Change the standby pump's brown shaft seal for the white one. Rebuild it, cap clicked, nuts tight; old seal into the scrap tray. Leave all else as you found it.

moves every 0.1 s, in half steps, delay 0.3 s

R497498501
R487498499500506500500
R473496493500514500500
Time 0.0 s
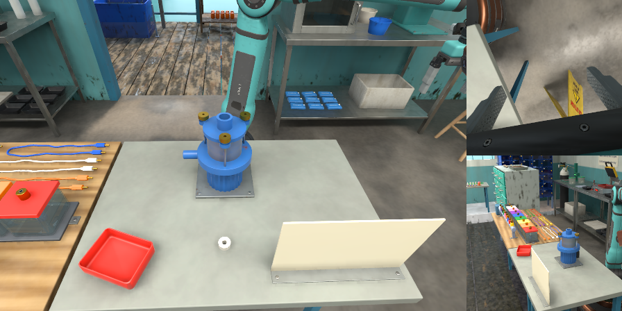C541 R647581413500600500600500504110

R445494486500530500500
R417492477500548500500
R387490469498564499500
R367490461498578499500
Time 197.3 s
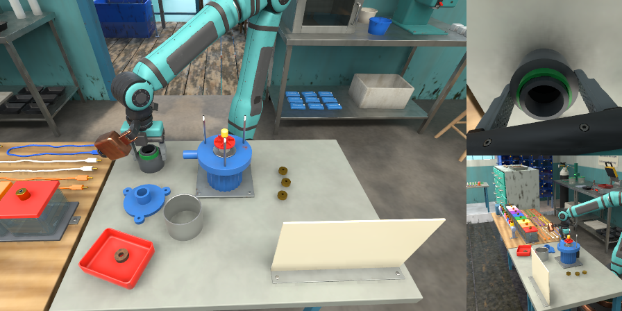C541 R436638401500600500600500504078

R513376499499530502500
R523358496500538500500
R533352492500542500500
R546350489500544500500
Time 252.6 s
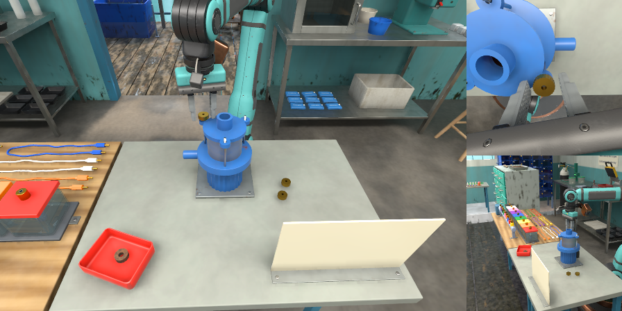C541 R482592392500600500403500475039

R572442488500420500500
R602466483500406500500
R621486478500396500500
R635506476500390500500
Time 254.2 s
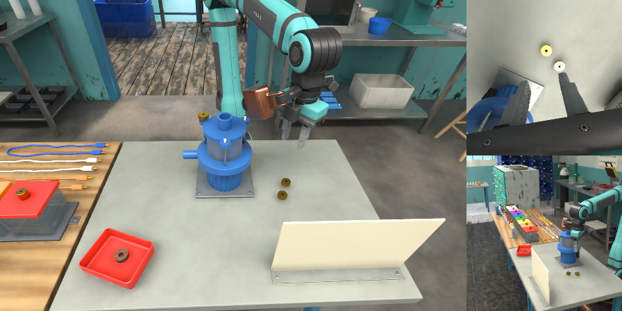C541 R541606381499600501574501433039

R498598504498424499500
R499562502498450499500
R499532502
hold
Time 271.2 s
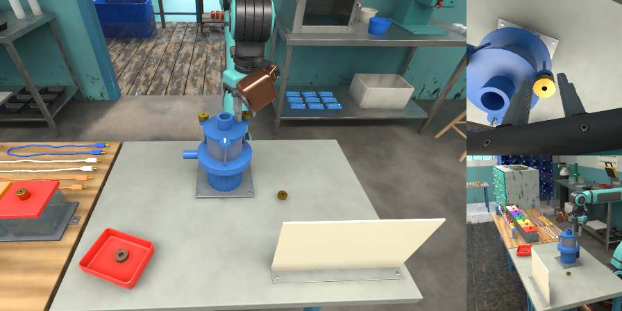C541 R509592393499600500576501565035

R502498501500348500500
R501498503500348500500
R499498502500348500500
R499498502500356500500
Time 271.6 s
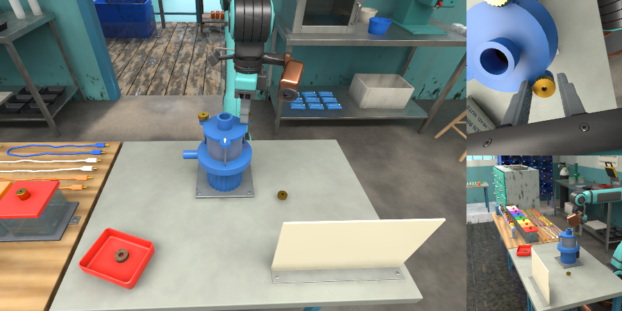C541 R509592393500600500503500600035

R500498500502394501500
R500498500502446501480
R500500500502522501500
R500500500500584500500
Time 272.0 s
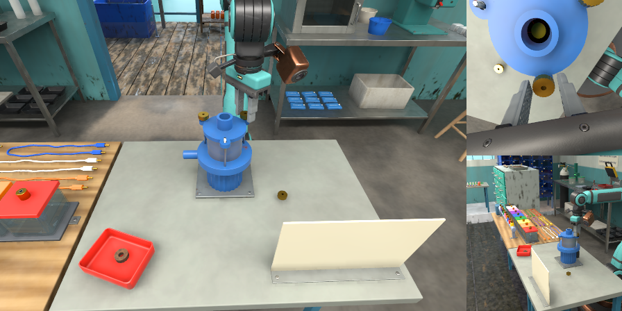C541 R509592393500600499436501577035

R499500502500626500500
R499500502500646500500
R499500502500650500500
R499500502500652500500
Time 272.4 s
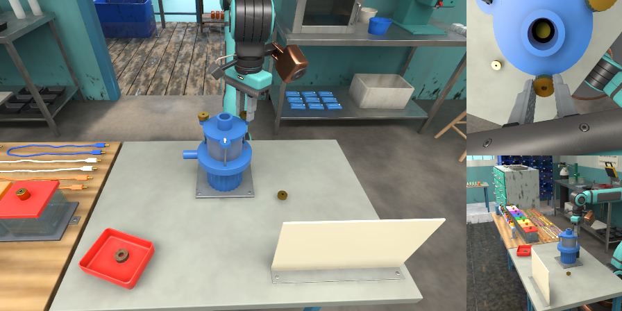C541 R509592393500600500437500578024

R499500502500652500500
R499500502500652500500
R499500502500652500500
R499500502500652500500
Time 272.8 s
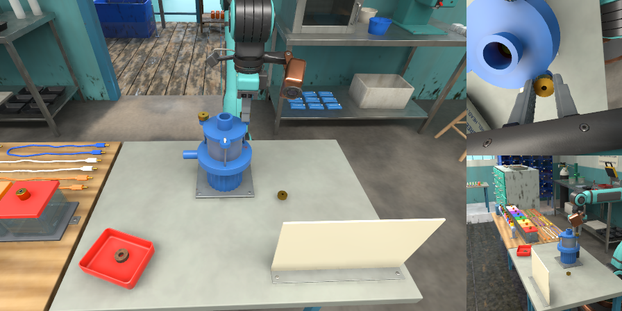C541 R509592393500600500513500599024

R499500502500652500500
R499500502499652502500
R499500502499652502500
R499500502500652500500
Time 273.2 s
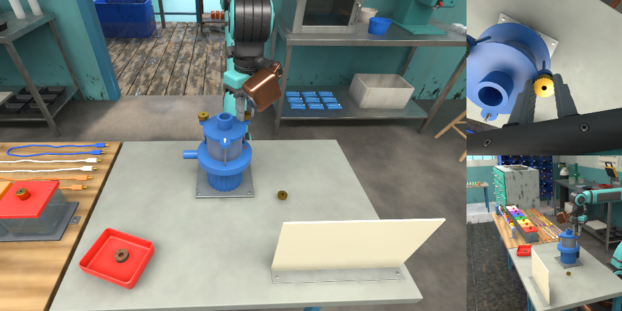C541 R509592393500600500582500557024

R499500502500652500500
R499500502500652500500
R499500502502652501500
R499500502502652501500
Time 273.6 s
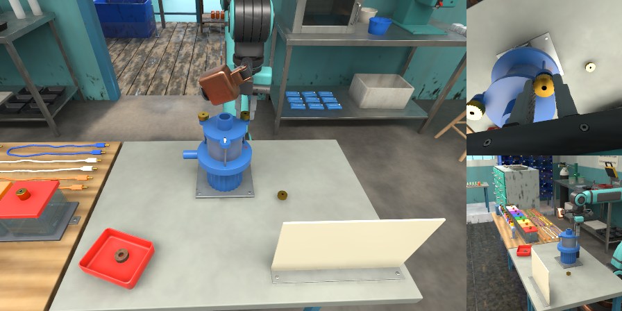C541 R509592393500600500597500478024

R499500502502652501500
R499500502502652501500
R499500502502652501500
R499500502500652500500
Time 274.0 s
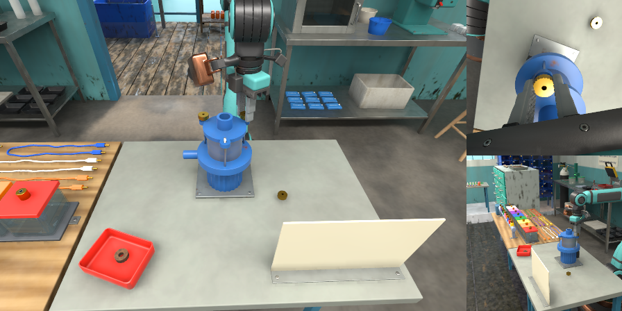C541 R509592393500600500549500413024

R499500502500652500500
R499500502500652500500
R499500502500652500500
R499500502500646500500
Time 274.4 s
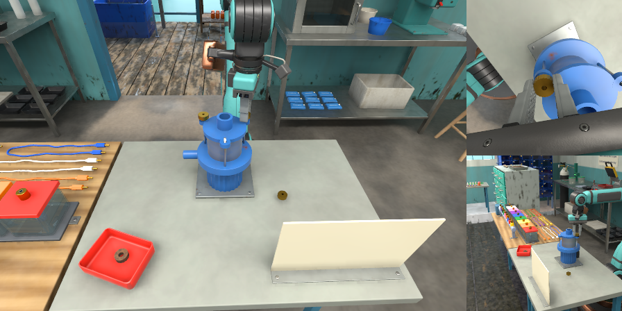C541 R509592393500600500469500405024

R499500502500606500500
R499500502500562500500
hold
hold
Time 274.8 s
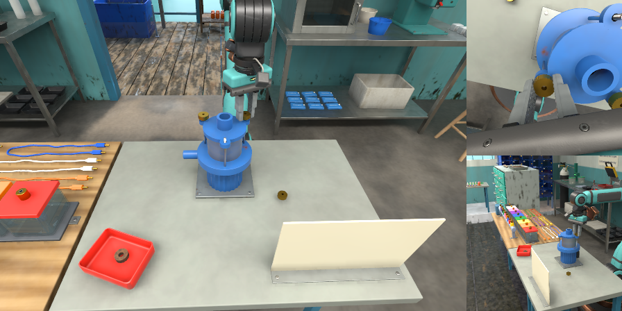C541 R509592393500600500414500450024

hold
hold
R499500502500454500511
R499500502500408500500
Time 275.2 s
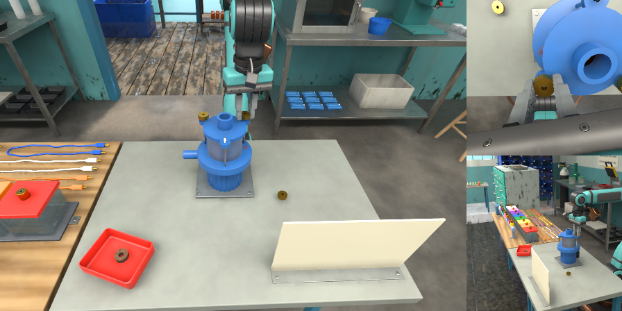C541 R509592393500600500403500474024

R500500500500368500500
R500498500500354500500
R500498500500350500500
R500498500500348500500
R501498503500348500500
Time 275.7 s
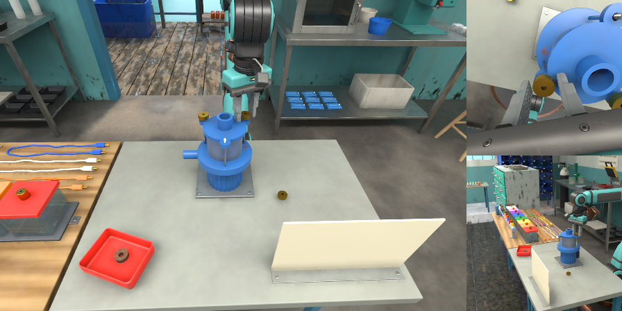C541 R509592393500600500419500441035

R501498503500348500500
R499498502499348502500
R500498500499348502500
R500498500500348500500
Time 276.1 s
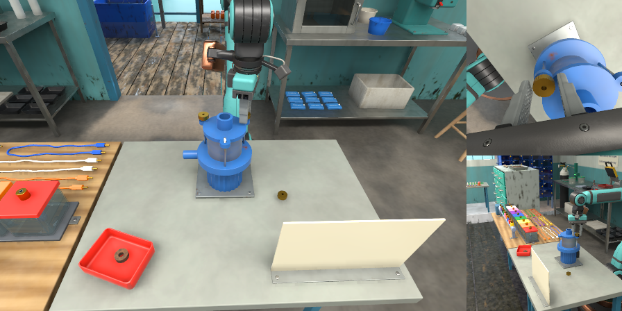C541 R509592393500600500488500401035

R500498500500348500500
R499500502498348499500
R499500502498348499500
R499498502498348499500
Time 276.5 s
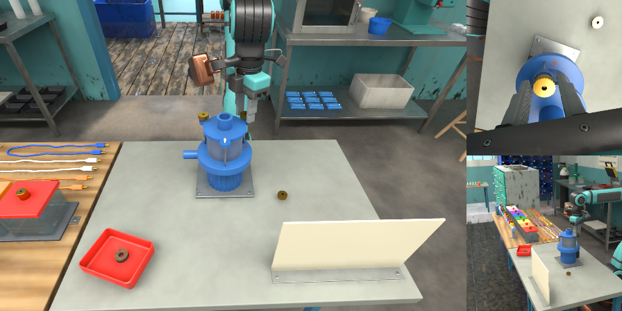C541 R509592393500600500566501425035

R499498502500348500500
R500498500500348500500
R499498502501348498500
R500498500501348498500
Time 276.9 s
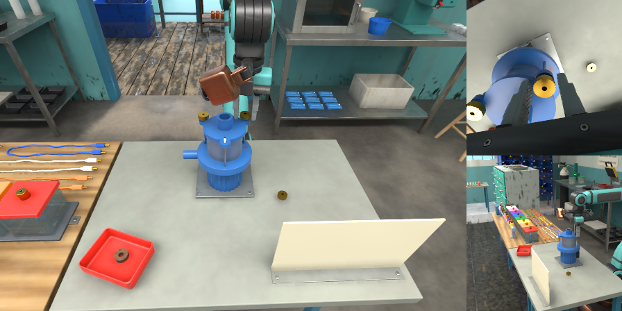C541 R509592393500600500600500498035

R499498502501348498500
R502500501500348500500
R501500503500348500500
R499498502500348500500
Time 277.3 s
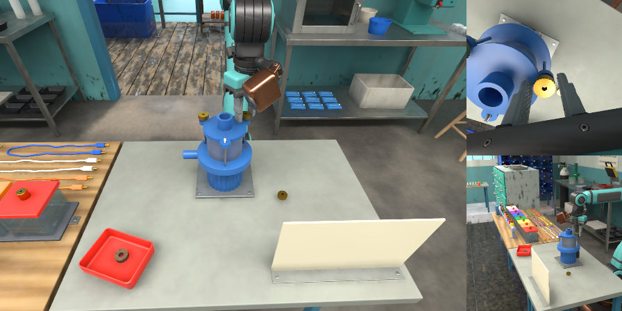C541 R509592393500600500569500572035

R499498502501348498500
R500498500501348498500
R500498500500356500500
R500498500500394500500
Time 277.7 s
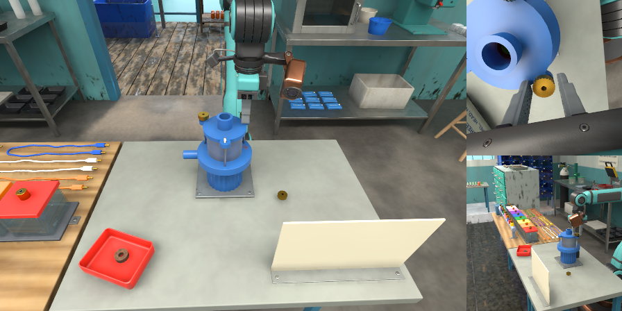C541 R509592393500600500493500600035

R500498500500446500480
R500500500502522501500
R499500502502584501500
R499500502500626500500
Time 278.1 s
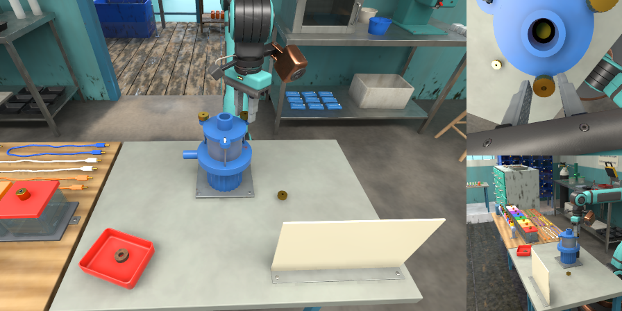C541 R509592393500600499425500566035

R499500502500644500500
R499500502500650500500
R499500502500652500500
R499500502500652500500
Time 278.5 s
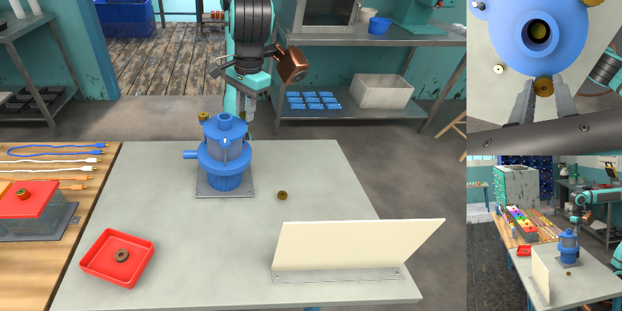C541 R509592393500600500444500583024

R499500502500652500500
R499500502500652500500
R499500502499652502500
R499500502499652502500
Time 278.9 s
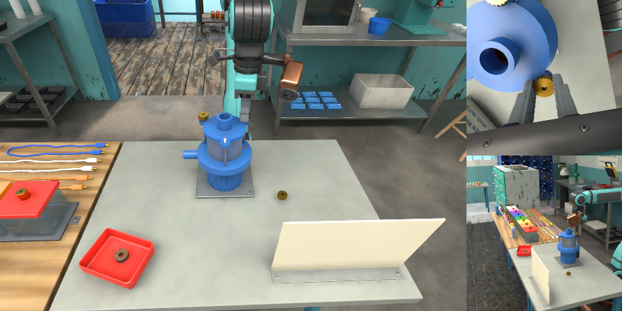C541 R509592393500600500523500597024

R499500502500652500500
R499500502502654501500
R499500502502654501500
R499500502502652501500
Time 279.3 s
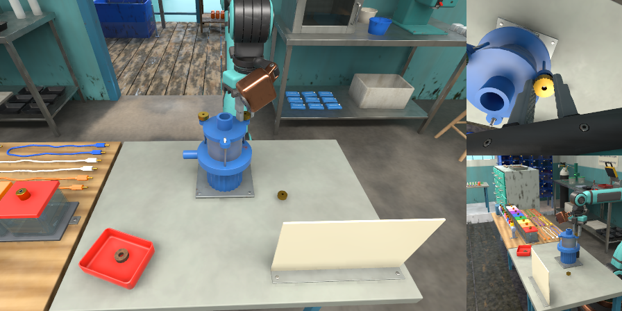C541 R509592393501600500588500548024

R499500502502652501500
R499500502502652501500
R499500502502652501500
R499500502502652501500
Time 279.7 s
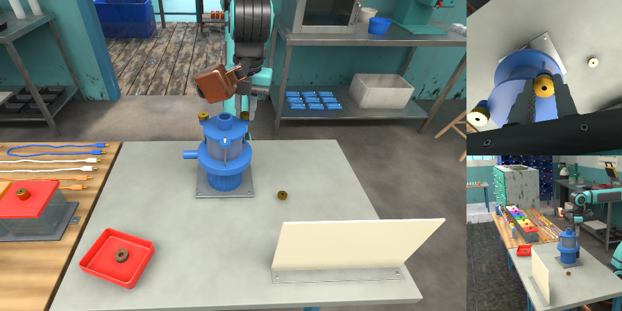C541 R509592393500600500594500467024

R499500502502652501500
R499500502500652500500
R499500502500652500500
R499500502500652500500
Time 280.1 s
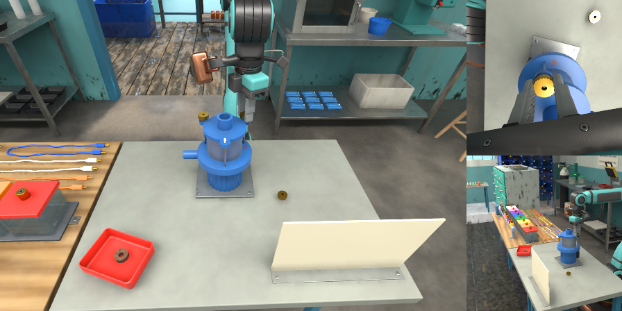C541 R509592393500600500540500408024

R499500502500652500500
R499500502500652500500
R499500502500644500500
R499500502500606500500
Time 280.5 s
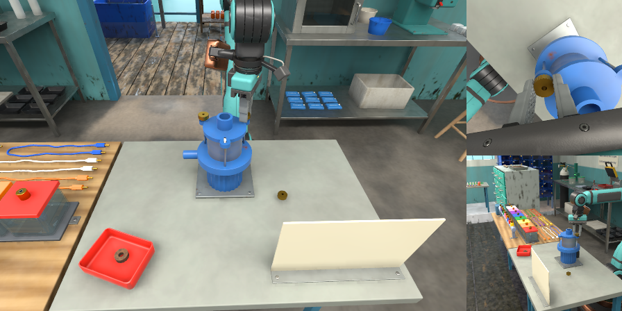C541 R509592393500600500459500409024

R499500502500562500500
hold
hold
hold
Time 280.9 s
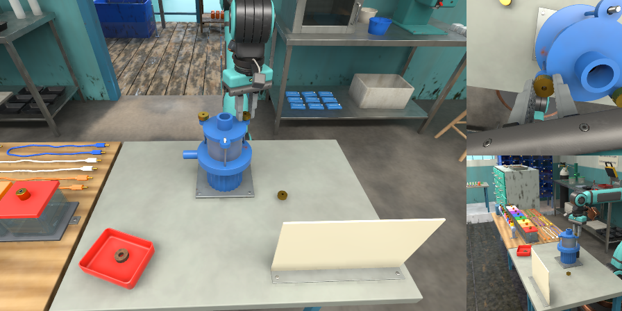C541 R509592393500600500409500458024

hold
R499500502500454500511
R499500502500408500500
R499500502500368500500
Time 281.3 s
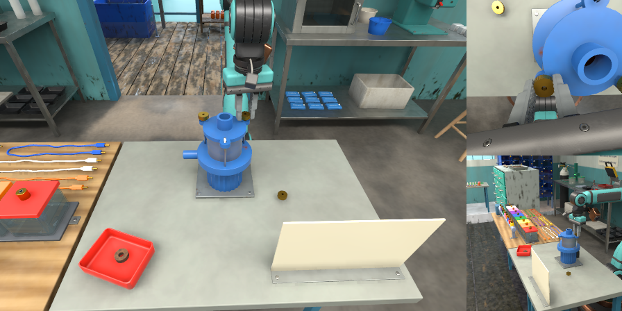C541 R509592393500600500403500475024

R499500502500352500500
R499500502500348500500
R499498502500348500500
R500498500500348500500
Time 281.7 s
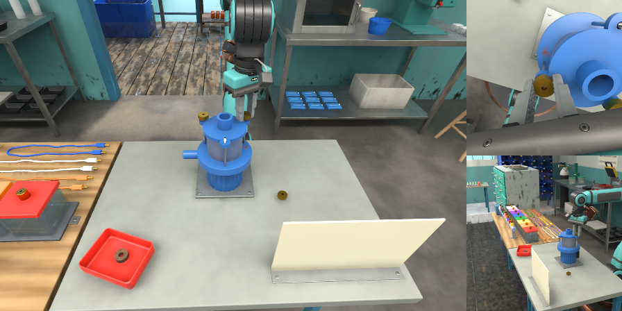C541 R509592393500600500425500434032

R500498500500348500500
R500498500500348500500
R501498503500348500500
R501498503500348500500
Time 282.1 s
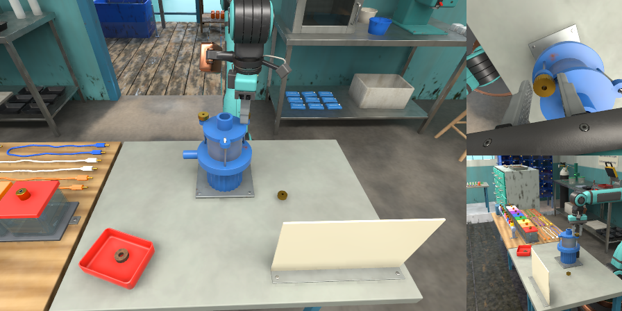C541 R509593393500600500499500400035

R499498502498348499500
R500498500498348499500
R500498500498348499500
R499498502498348499500
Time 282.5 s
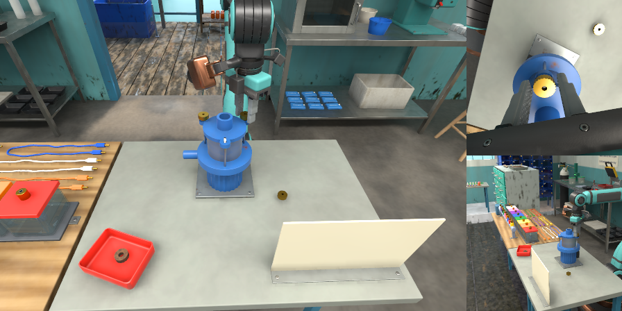C541 R509592393500600501573501432035

R499498502498348499500
R499500502500348500500
R500500500500348500500
R500500500500348500500
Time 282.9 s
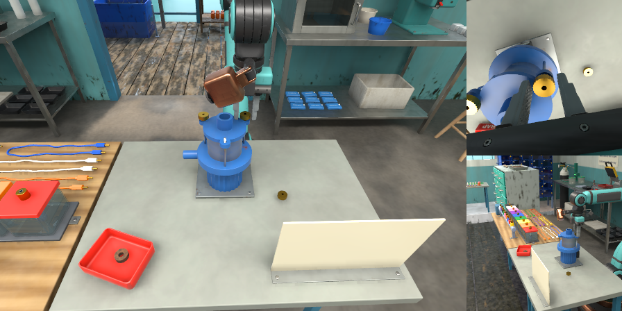C541 R509592393500600500600500508035

R500498500501348498500
R499498502501348498500
R499498502501348498500
R499498502500348500500
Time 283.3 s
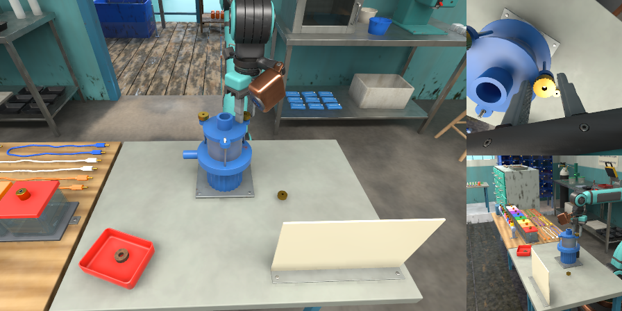C541 R509593393500600500561500579035

R501498503500348500500
R502498501500348500500
R500498500500356500500
R500500500500394500500
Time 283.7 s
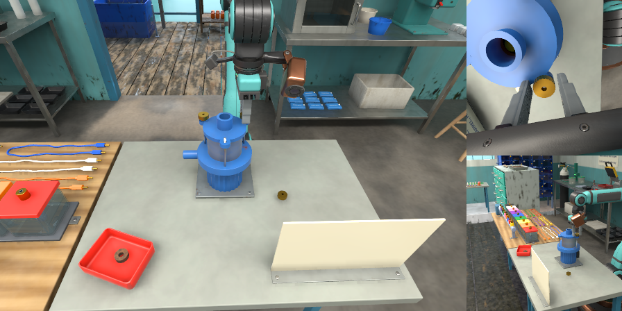C541 R509592393500600500482500598035

R499500502500448500480
R499500502502522501500
R499498502502584501500
R499498502500626500500
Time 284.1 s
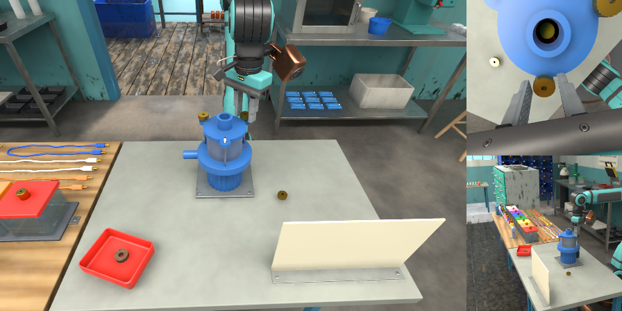C541 R509592393500600499422500562033

R499498502500646500500
R499498502500650500500
R499498502500652500500
R499498502500652500500
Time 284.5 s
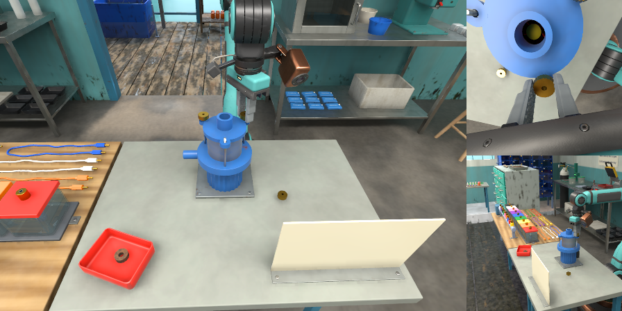C541 R509593393500600500453500588026

R499498502500652500500
R499498502500652500500
R499498502500652500500
R499498502500652500500
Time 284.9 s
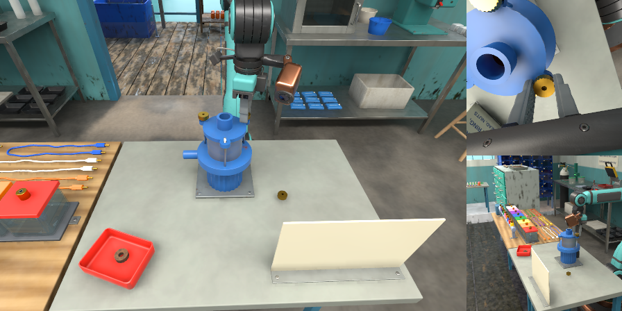C541 R509593393500600500534500594026

R499498502500652500500
R499498502500652500500
R499498502500650500500
R499498502500638500500
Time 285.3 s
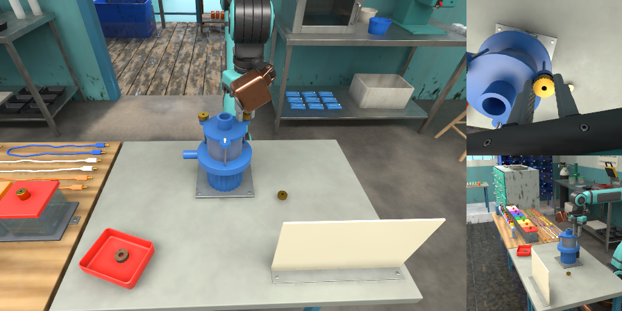C541 R509593393500600500592500539026

R499498502500622500500
R499498502500610500500
R499498502500604500500
R499498502500602500500
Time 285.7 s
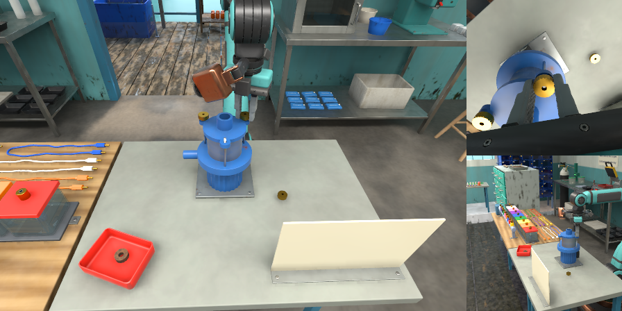C541 R509593393500600500592500461026

R499498502500600500500
R499498502500600500500
R499498502500600500500
R499498502500602500500
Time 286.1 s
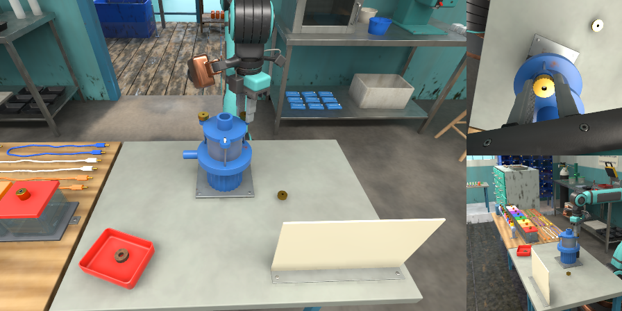C541 R509593393500600500556500417026

R499498502500602500500
R499498502500602500500
R499498502500602500500
R499498502500600500500
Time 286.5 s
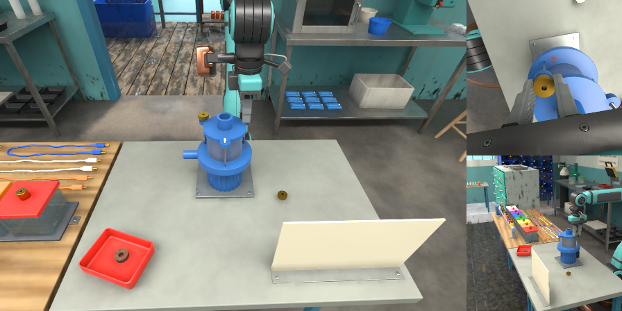C541 R509593393500600500504500400026

R499498502501602498500
R500498500501602498500
R502498501501600498500
R500498500500472500500
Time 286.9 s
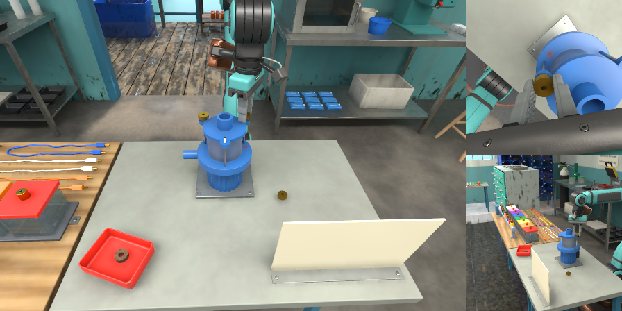C541 R509593393500600500452499412024

hold
hold
hold
hold
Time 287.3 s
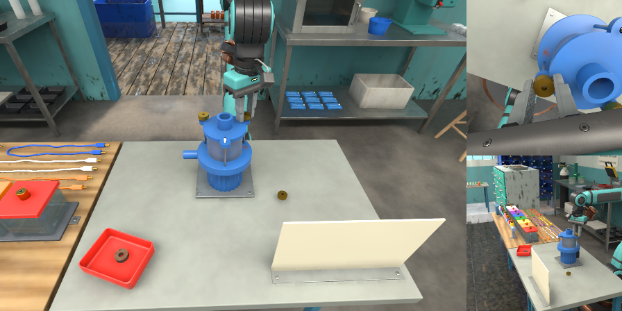C541 R509593393500600500425500434025

R499498502499492502515
hold
hold
R499496502500498500500
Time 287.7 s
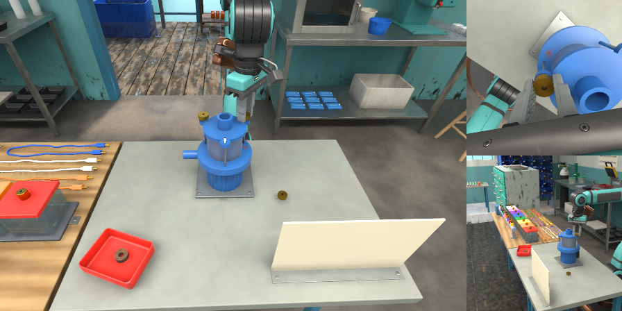C541 R509593393500600500443500418026

R500482500
R500464500500498500500
R503448497500484500500
R509442493500468500500
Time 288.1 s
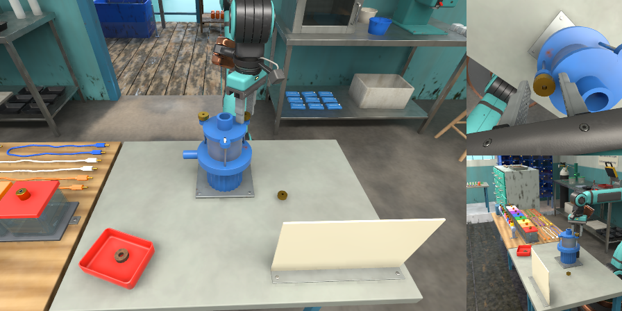C541 R509592393499600500445499416039

R525456480500450500500
R543478464500436500500
R567512443500414500500
R584540426500394500500
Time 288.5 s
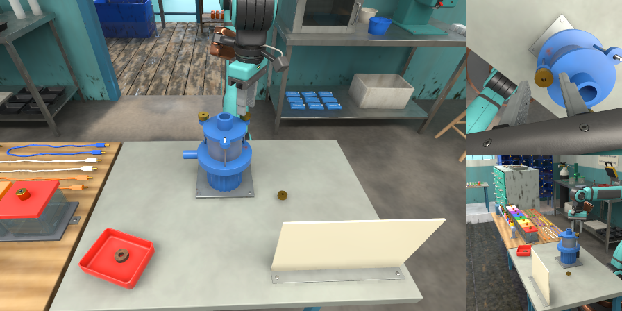C541 R509585393499600500453500411039

R594568419500378500500
R596590418500368500500
R589608426501364498500
R579624435499360497500
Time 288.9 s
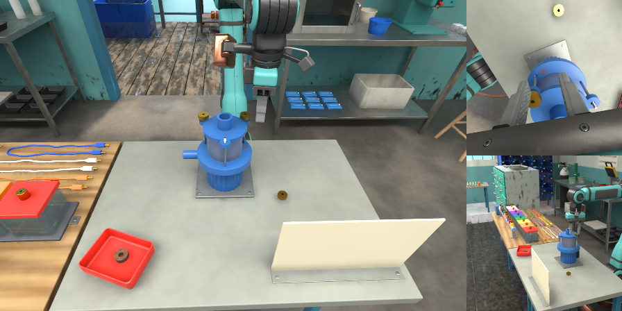C541 R519587384499600500499500400039

R561638452499360497500
R542648465499362497500
R525646482499370497500
R509636493499384497500
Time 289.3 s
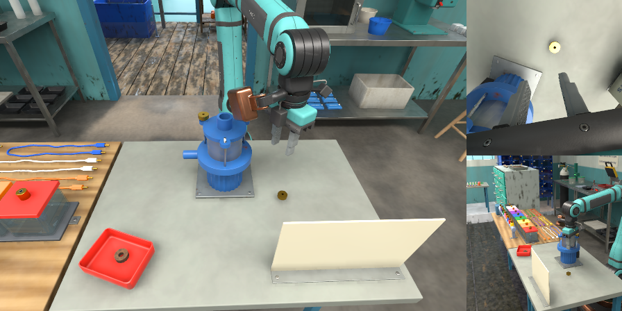C541 R533604372500600500567500426039

R502608501498408499500
R498578504498432499500
R499546502498460499500
hold
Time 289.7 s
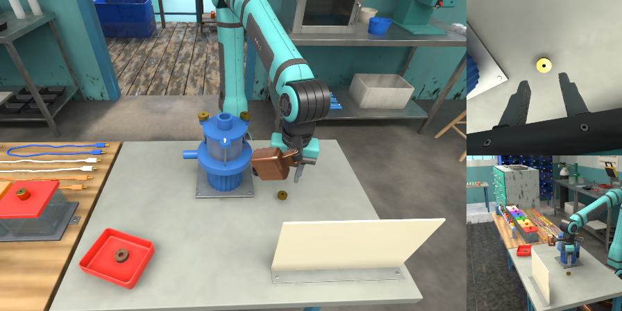C541 R538626368500600501599500486039

hold
hold
hold
R499508502
